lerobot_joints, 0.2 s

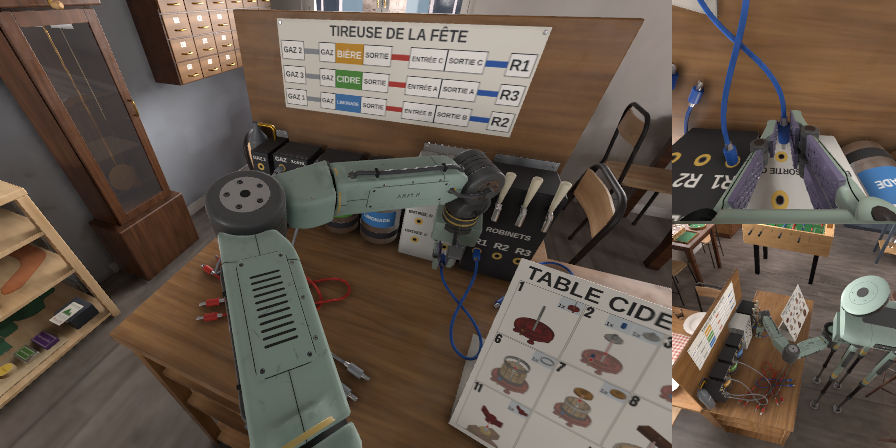R joints -52 105 89 106 -95 -81 -58, 760 -18 85, 20 0 -98, -6 100 -1, 15. Torso joints 602. Base. Camera 235 33 563, 72 30 -63, 38 -92 0
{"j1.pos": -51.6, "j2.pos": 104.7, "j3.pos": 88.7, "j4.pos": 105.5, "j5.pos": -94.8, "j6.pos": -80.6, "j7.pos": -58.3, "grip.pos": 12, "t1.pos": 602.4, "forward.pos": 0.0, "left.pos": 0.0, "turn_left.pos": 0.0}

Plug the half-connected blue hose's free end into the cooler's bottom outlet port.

{"j1.pos": -49.8, "j2.pos": 103.7, "j3.pos": 89.4, "j4.pos": 102.1, "j5.pos": -94.1, "j6.pos": -80.7, "j7.pos": -53.2, "grip.pos": 0, "t1.pos": 602.4, "forward.pos": 0.2, "left.pos": 0.0, "turn_left.pos": 0.0}
